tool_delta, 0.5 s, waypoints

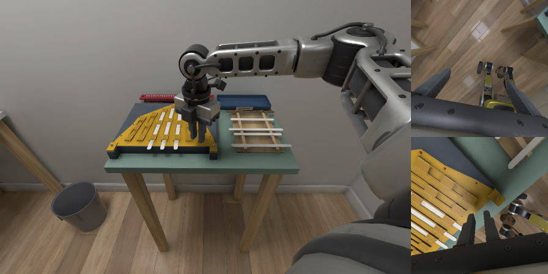R -23 342 396, -1 100 0, 84 0 -55, 18. L -382 96 25, 0 100 0, 85 0 52, 110. Base. Head -31 41. Camera 417, 0 66 75, 100 0 0

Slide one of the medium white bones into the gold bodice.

R544548499500501567500 L500500500 B500500500
